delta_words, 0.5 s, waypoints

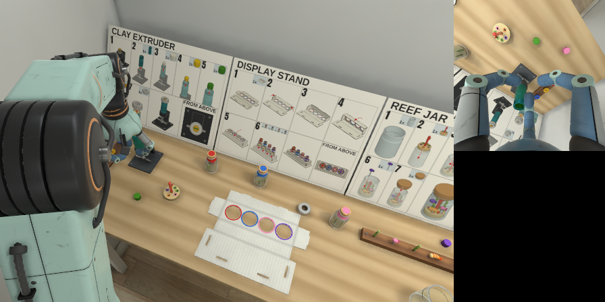R -230 610 464, 0 100 0, -99 0 17, 30, tips 0 -23 132, 20 11 132, -20 11 133. Base. Camera 755, 3 79 61, 100 -4 0

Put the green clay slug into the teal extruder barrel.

R right 2 down 102 near 55 cw 3 close 1t500500500i500500500m501500500
